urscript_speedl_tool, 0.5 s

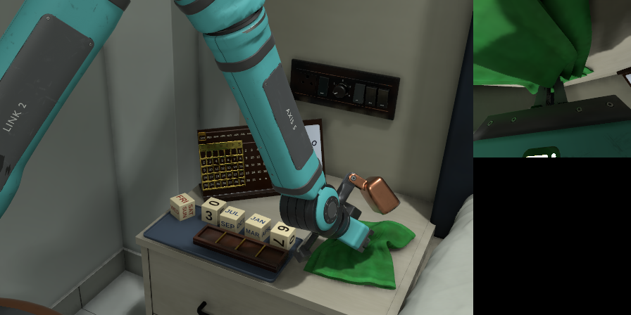R 258 686 946, 56 67 49, -66 0 75, 8. Camera 706, 1 47 88, 100 -1 0

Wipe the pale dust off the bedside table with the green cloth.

speedl(in_tool([0.026, -0.018, -0.030, 0.00, 0.02, 0.01]), a=5)
rq_move(243)
